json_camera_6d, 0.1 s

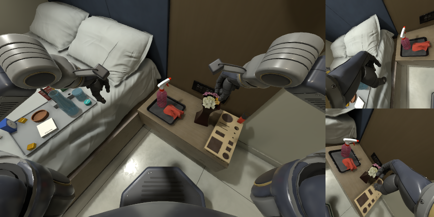R 214 -52 440, 0 58 81, 14 -80 58, 23, tips 15 28 124, 24 66 125, 7 66 125, -10 40 66, -22 40 59. L -214 -51 440, 0 58 82, -2 82 -58, 22, tips 15 -21 125, 15 -73 126, 6 -44 74, -9 -40 66, -21 -39 59. Base. Head 0 54. Camera 758, 0 -58 -82
{"right": {"position": [0.214, -0.052, 0.440], "rotation": [-0.990, -0.114, 0.084, 0.141, -0.805, 0.577], "gripper": 0.023, "thumb": [0.015, 0.028, 0.124], "index": [0.024, 0.066, 0.125], "middle": [0.007, 0.066, 0.125], "ring": [-0.010, 0.040, 0.066], "little": [-0.022, 0.040, 0.059]}, "left": {"position": [-0.214, -0.051, 0.440], "rotation": [1.000, 0.017, -0.010, -0.020, 0.816, -0.578], "gripper": 0.022, "thumb": [0.015, -0.021, 0.125], "index": [0.015, -0.073, 0.126], "middle": [0.006, -0.044, 0.074], "ring": [-0.009, -0.040, 0.066], "little": [-0.021, -0.039, 0.059]}, "base": [0.000, 0.000, 0.000], "head": [-0.001, 0.950]}

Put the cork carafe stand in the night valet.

{"right": {"position": [0.214, -0.052, 0.439], "rotation": [-0.990, -0.115, 0.083, 0.142, -0.805, 0.575], "gripper": 0.022, "thumb": [0.015, 0.028, 0.124], "index": [0.024, 0.066, 0.125], "middle": [0.007, 0.066, 0.125], "ring": [-0.010, 0.040, 0.066], "little": [-0.022, 0.040, 0.059]}, "left": {"position": [-0.214, -0.051, 0.440], "rotation": [1.000, 0.017, -0.010, -0.020, 0.816, -0.578], "gripper": 0.022, "thumb": [0.015, -0.021, 0.125], "index": [0.015, -0.073, 0.126], "middle": [0.006, -0.044, 0.074], "ring": [-0.009, -0.040, 0.066], "little": [-0.021, -0.039, 0.059]}, "base": [-0.003, 0.053, 0.114], "head": [-0.002, 0.950]}
